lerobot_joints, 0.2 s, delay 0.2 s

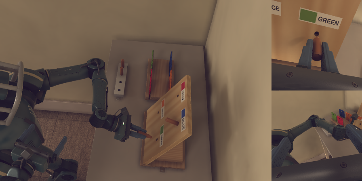R joints 69 53 -3 137 -64 65 22, 257 -107 409, 26 96 -14, 96 -27 -5, 110. L joints 84 31 -82 113 -155 86 81, 571 76 151, 89 0 -46, 0 -100 0, 17. Torso joints 346. Base. Camera 572 -624 1342, -3 62 -79, 100 8 2
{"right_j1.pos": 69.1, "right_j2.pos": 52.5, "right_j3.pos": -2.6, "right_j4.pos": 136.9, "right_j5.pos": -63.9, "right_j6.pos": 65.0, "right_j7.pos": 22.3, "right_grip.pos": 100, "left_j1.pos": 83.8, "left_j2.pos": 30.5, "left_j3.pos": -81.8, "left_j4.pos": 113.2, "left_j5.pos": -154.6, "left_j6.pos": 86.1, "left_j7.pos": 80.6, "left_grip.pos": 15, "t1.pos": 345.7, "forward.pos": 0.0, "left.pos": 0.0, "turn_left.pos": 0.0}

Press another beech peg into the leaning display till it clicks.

{"right_j1.pos": 69.2, "right_j2.pos": 52.5, "right_j3.pos": -2.6, "right_j4.pos": 136.9, "right_j5.pos": -63.9, "right_j6.pos": 65.0, "right_j7.pos": 22.3, "right_grip.pos": 100, "left_j1.pos": 82.8, "left_j2.pos": 29.9, "left_j3.pos": -82.3, "left_j4.pos": 109.1, "left_j5.pos": -155.7, "left_j6.pos": 82.6, "left_j7.pos": 79.6, "left_grip.pos": 0, "t1.pos": 345.7, "forward.pos": 0.0, "left.pos": 0.0, "turn_left.pos": 0.0}
